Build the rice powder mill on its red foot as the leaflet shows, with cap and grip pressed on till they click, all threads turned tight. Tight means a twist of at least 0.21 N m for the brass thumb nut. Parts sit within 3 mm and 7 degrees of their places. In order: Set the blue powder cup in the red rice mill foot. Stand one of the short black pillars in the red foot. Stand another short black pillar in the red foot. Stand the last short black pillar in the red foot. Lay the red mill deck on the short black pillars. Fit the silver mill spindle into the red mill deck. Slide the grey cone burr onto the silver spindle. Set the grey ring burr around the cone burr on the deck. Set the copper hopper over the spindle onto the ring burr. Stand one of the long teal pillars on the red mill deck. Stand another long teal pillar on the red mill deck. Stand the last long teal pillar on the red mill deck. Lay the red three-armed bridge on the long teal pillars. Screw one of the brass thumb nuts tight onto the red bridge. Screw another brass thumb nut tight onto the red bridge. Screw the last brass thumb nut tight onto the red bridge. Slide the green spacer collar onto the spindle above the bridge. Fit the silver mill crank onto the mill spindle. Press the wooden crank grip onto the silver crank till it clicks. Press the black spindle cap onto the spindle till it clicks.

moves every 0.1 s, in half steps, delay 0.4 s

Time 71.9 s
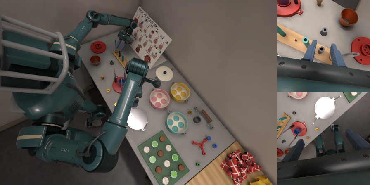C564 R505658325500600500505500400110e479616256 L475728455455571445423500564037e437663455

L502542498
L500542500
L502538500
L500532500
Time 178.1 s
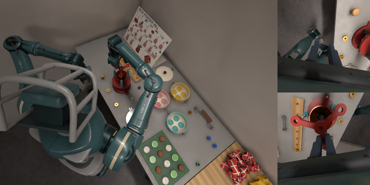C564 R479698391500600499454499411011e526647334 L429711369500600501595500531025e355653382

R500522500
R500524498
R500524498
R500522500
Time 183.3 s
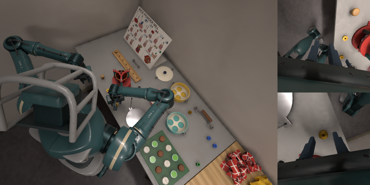C564 R478745346500600500405500469047e545665324 L429711369500600501595500531025e355653382

R500518500
hold
hold
R500500500500500500460
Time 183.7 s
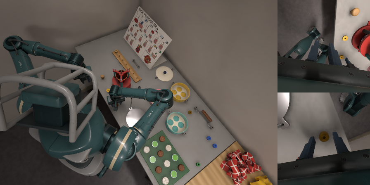C564 R478751346500600500405500469047e544668325 L429711369500600501595500531025e355653382

R500500500500500500460
R500500500500500500460
R500500500500500500465
hold
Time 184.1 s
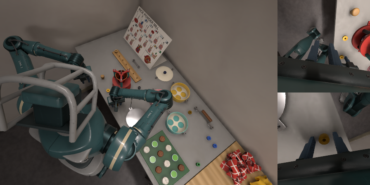C564 R478753347499600500405499469047e544669325 L429711369500600501595500531025e355653382

hold
hold
hold
R500474500
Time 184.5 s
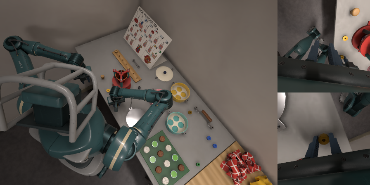C564 R478753347499600500405499469027e544669325 L429711369500600501595500531025e355653382

R500444500
R500416502
R500398502500498500500
R503390508500490498500
R507392517500478498500e504434487
R511396531500464500500
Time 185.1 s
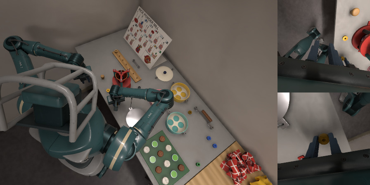C564 R478745347499600501405499469027e546663324 L429711369500600501595500531025e355653382

R515402542500450500500
R520418551500438500500
R521436555500432500500
R521448557500432500500
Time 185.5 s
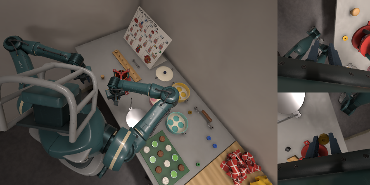C564 R479722349500600501409500458027e547649321 L429711369500600501595500531025e355653382

R521452557500430498500
R521454557500430498500
R521454555500430500500e485486508
R521454555502430500500
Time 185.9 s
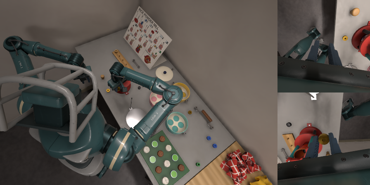C564 R484705360499600500437500423027e547645320 L429711369500600501595500531025e355653382

R521454557502430500500
R521454557500430500500
R521456557500430500500
R521462557502430500500
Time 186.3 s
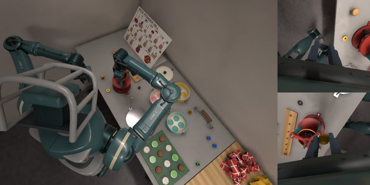C564 R489695372500600499483499402027e543643322 L429711369500600501595500531025e355653382

R521474555502432498500
R520502549502438498500
R517532542502446500500
R511566529500462500500
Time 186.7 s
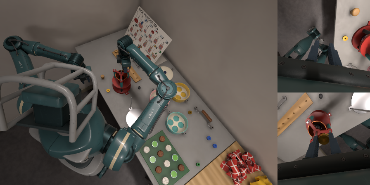C564 R493686384500600499533499406027e537642326 L429711369500600501595500531025e356653382

R507586517500478500500
R503578508500490500500
R500556502
R500528500
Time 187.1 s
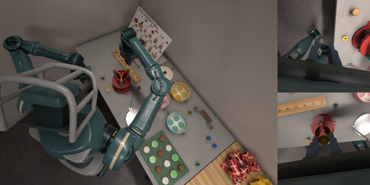C564 R497688394501600499569499428027e533646330 L429711369500600501595500531025e356653382

hold
R500500500
hold
hold
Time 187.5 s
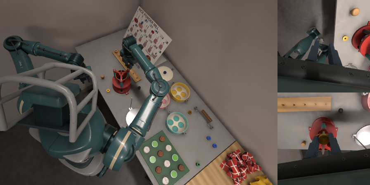C564 R498703395501600499574499433027e534653331 L429711369500600501595500531025e355653382

R500502498
R498506498
R500510498
R500514500
R500516500
R500516500
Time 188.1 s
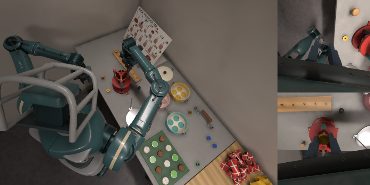C564 R498704395501600499574499433027e535653331 L429711369500600501595500531025e355653382

R500514500
R500514500
hold
hold
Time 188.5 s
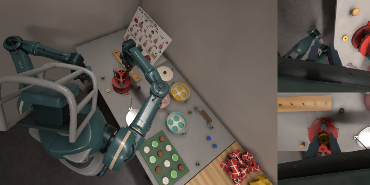C564 R498707395501600499574499433027e535655331 L429711369500600501595500531025e355653382

hold
R500502500500516500500
R500502500502536500500
R500502500502566500500
R500502500500592500500
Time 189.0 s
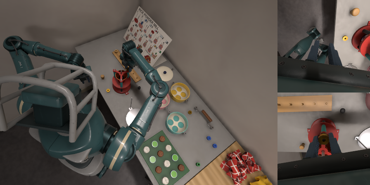C564 R498709395501600499574499433027e535656331 L429711369500600501595500531025e355653382

R500502500500604500500
R500502500502606500500
R500502500502608500500e502492498
R500502502502608500500
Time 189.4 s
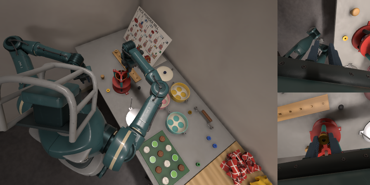C564 R498709395501600500546499411027e535655331 L429711369500600501595500531025e355653382

R500502502502608500500
R500502502502608500500
R500502502502608500500
R500502502502608500500
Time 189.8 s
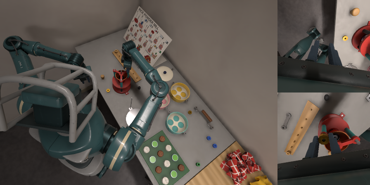C564 R498709395501600499469499405027e535654331 L429711369500600501595500531025e355653382

R501502504502608498500
R503502504502608498500
R503502504504608497500
R503502504504608497500
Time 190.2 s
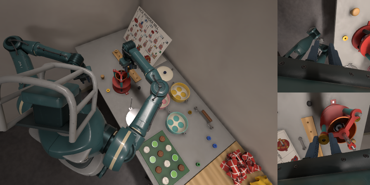C564 R497709395501600499411500455027e535653331 L429711368500600501595500531025e355653382

R503502504502608500500
R505502503502608500500
R505502503502608500500e498484498
R505502503502608500500
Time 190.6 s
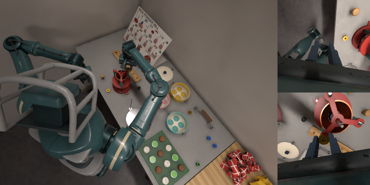C564 R497709395501600499405501532027e535652331 L429711368500600501595500531025e355653382

R505502503502610498500
R504502501502610498500
R504502501502608500500
R506502501502602500500
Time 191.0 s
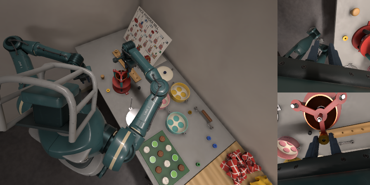C564 R497709395500600499456501590027e534650330 L429711368500600501595500531025e355653382

R506502501500580500500
R506502501500552498500
R506502501500526498500
hold
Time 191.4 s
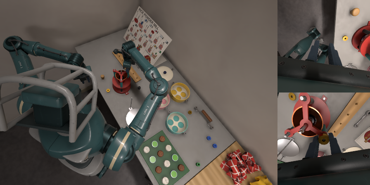C564 R497709395501600500533500594027e534648330 L429711369500600501595500531025e355653382

hold
R500500500500500500500
hold
hold
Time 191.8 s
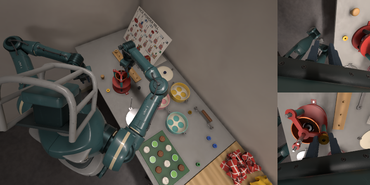C564 R497709395500600499563500578027e533648330 L429711369500600501595500531025e355653382

hold
R504500499500484498510
R504502499500462498507
R504502501500432500500
R500500500500408500500
